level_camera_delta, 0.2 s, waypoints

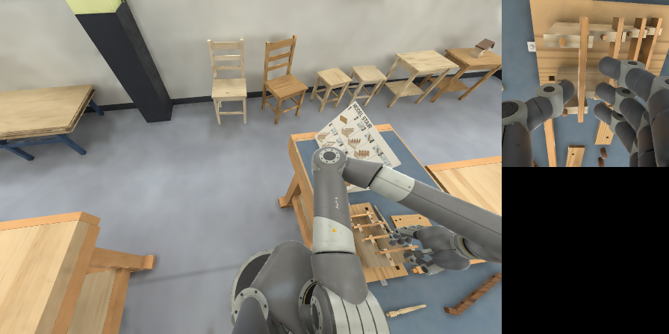R 538 654 84, -1 99 10, -14 -10 98, 23, tips 0 -24 176, 30 22 178, 0 22 178, -30 22 178. Base. Camera 867, 0 84 54, 100 0 0

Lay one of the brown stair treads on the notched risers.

R500500500500500500538t500471505i500529504m500529504r500529504 B500500500
